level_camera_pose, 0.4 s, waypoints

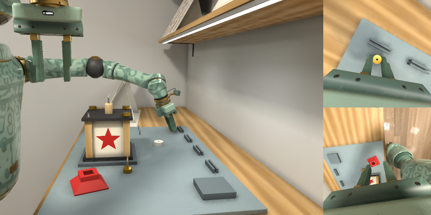R -201 31 478, 0 100 0, -96 0 -26, 35. L 54 293 1087, 34 93 15, 40 0 -92, 23. Base. Camera 322, 0 18 98, 100 -2 0
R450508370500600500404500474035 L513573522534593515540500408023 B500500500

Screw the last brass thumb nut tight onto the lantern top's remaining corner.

L513570521534593515540500408000
